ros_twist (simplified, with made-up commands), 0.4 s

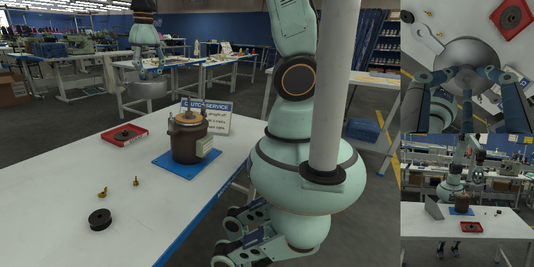R 426 37 336, 1 1 -100, 2 -100 -1, 35, tips 0 -26 146, 21 13 146, -22 13 145. Base. Camera 18 650 467, 29 -85 -44, -94 -34 3

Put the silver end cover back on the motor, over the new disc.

twist: {linear: {x: -0.190, y: -0.098, z: 0.055}, angular: {x: 0.00, y: 0.00, z: 0.00}}
gripper: {position: 0.020}
thumb: {thumb_x: 0.000, thumb_y: 0.000, thumb_z: 0.000}
index: {index_x: 0.000, index_y: 0.000, index_z: 0.000}
middle: {middle_x: 0.000, middle_y: 0.000, middle_z: 0.000}
cmd_vel: {linear: {x: 0.000, y: 0.000}, angular: {z: 0.000}}
